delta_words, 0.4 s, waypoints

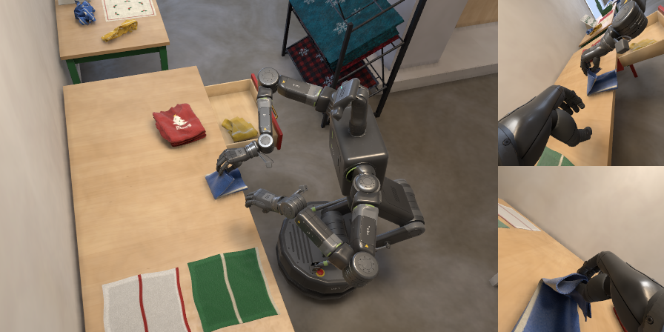R -25 1512 1152, -56 80 -23, -74 -60 -31, 0, tips 17 44 122, 23 57 126, 4 54 124, -13 50 122, -28 52 110. L 125 1460 958, -19 97 15, 75 24 -62, 40, tips 15 -20 124, 21 -74 125, 4 -75 125, -13 -75 121, -27 -77 109. Base. Camera 2383, 5 78 62, 100 -6 0

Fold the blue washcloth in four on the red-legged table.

R right 25 down 18 away 11 tipnear 3 tipleft 8t502521490i497484494m500495497r500500500l500500500 L right 0t500500500i500500500m500500500r500500500l500500500 B500500500
